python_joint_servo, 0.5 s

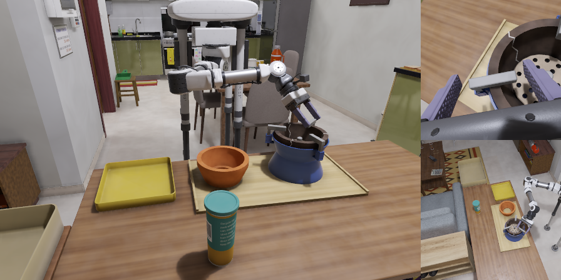R joints 36 90 -84 125 -125 65 56, 723 278 183, 57 47 -67, 64 -77 1, 85. Torso joints 616. Camera 1551 -208 533, -89 12 -44, 14 99 0
arm.servo_j([0.631, 1.571, -1.465, 2.177, -2.181, 1.138, 0.970])
arm.gripper.move(0.085)
torso.move(0.616)

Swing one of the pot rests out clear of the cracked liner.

arm.servo_j([0.636, 1.552, -1.488, 2.179, -2.206, 1.121, 0.965])
arm.gripper.move(0.045)
